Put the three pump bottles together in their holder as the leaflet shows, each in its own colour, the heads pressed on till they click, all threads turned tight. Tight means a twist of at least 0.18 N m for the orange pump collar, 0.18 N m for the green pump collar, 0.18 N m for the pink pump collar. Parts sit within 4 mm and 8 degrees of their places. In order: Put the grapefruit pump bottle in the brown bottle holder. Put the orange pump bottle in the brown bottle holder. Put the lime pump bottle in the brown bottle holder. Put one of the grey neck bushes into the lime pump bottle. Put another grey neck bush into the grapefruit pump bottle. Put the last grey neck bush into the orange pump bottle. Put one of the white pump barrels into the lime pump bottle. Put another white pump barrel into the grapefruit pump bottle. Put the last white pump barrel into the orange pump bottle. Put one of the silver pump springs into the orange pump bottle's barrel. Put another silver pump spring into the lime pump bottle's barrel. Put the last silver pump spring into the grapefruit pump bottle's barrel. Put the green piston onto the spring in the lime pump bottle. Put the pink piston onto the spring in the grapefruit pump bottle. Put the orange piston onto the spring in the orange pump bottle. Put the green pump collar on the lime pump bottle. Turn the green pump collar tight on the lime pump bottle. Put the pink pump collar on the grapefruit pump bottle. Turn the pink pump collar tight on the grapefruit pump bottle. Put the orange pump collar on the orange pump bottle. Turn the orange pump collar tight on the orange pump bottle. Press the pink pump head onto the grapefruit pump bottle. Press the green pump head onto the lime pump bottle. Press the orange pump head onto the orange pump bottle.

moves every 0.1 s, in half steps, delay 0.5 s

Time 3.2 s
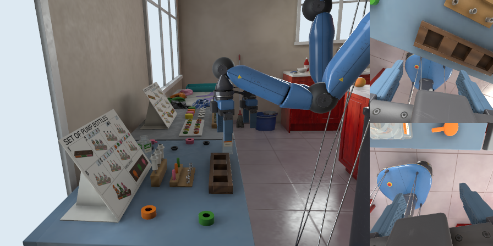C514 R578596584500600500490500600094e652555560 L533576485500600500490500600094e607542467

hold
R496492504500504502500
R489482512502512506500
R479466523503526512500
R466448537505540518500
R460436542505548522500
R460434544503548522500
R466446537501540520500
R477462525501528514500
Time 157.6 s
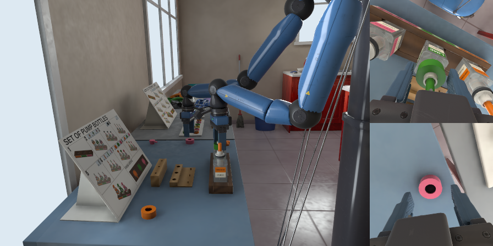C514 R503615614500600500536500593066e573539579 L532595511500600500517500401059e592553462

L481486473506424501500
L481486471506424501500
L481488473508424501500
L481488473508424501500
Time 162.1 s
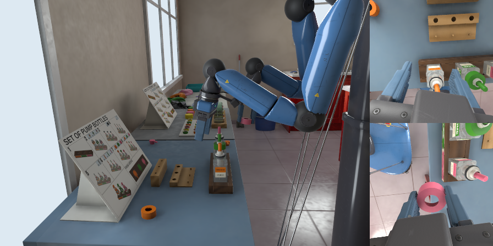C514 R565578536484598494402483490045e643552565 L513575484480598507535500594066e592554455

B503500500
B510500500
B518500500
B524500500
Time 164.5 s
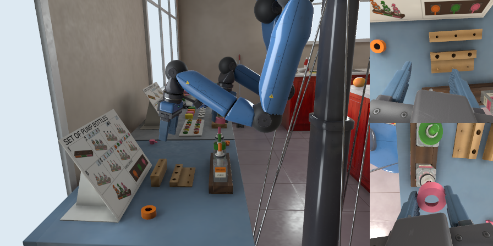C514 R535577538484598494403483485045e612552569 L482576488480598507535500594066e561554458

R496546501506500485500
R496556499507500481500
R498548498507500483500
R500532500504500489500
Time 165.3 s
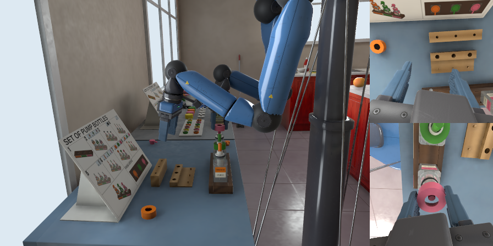C514 R535588537497600498401496485045e607553567 L482576488480598507535500594066e561554458

R498498500500500500500
R498500498
R500504498
R500508500
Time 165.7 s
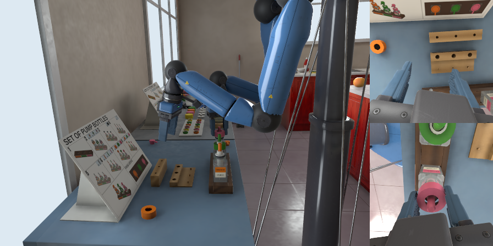C514 R535591537500600500401500485045e606553566 L482576488480598507535500594066e561554458

R500510500
R500510500
R500510500
R500514500
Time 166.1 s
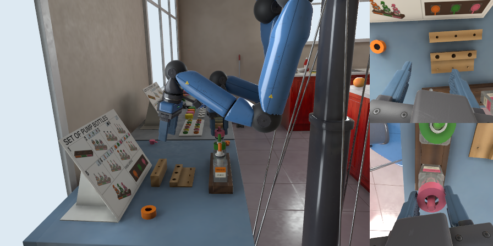C514 R535591538500600500401500485045e606553566 L482576488480598507535500594066e561554458

R498500500500500500500
hold
hold
hold
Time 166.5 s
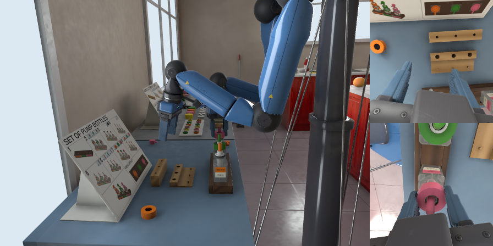C514 R535593538500600500401500485045e606553566 L482575488480598508535500594066e561554458

hold
hold
hold
R500496500
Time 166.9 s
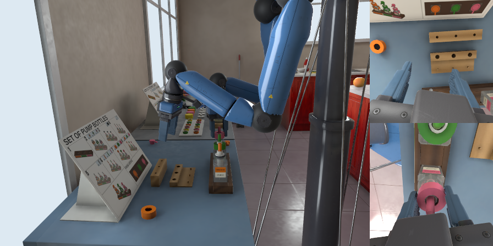C514 R535593538500600500401501485045e606553566 L482576488480598507535500594066e561554458

R500494500
hold
hold
hold
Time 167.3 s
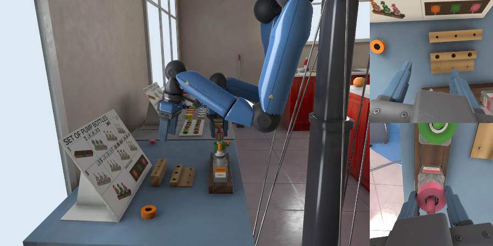C514 R535593538500600501401500485045e606553566 L482576488480598508535500594066e561554458

hold
hold
R502498500
hold
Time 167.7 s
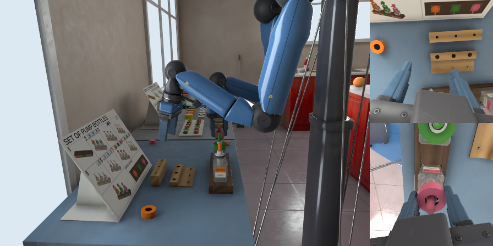C514 R535593538500600501401500485045e606553566 L482576488480598507535500594066e561554458

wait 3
R502498500
hold
R500502500
R500508500
R500508500
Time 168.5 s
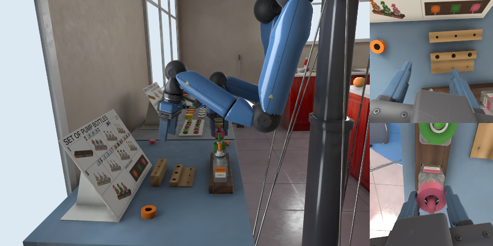C514 R535592538500600501401500485045e606553566 L482576488480598507535500594066e561554458

R502508500
R502508500
R500506500
hold
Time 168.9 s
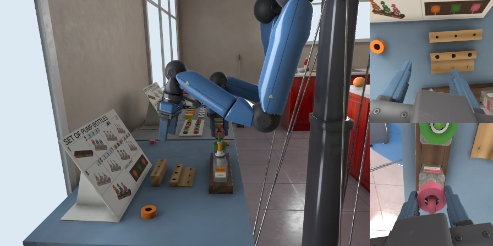C514 R535593537500600501401500485045e606553566 L482576488480598507535500594066e561554458

hold
hold
R500500500500542500500
R500500500500586502500
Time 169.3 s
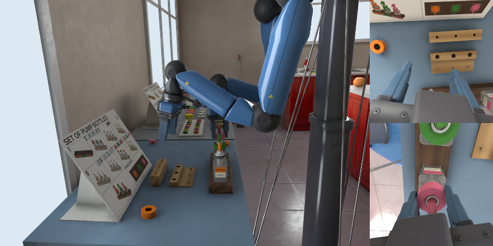C514 R535595537500600501401500485045e607553567 L482576488480598507535500594066e561554458

R500500500500598502500
R500498500500600500500
R500498500500600500500
R500500500500600502500
R500500500500600502500
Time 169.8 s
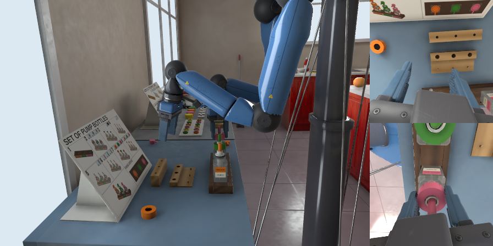C514 R535595538500600500400500498045e607553567 L482576488480598507535500594066e561554458

R500500500500598500500
R500500500500600500500
R500500500500600500500
R500500500500600502500
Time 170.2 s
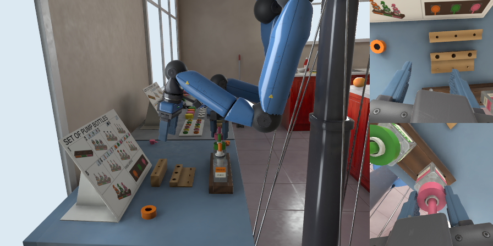C514 R535595537500600501427500568045e607553567 L482576488480598507535500594066e561554458

R500500500500600502500
R500498500500600500500
R500498500500600500500
R500500500500598502500
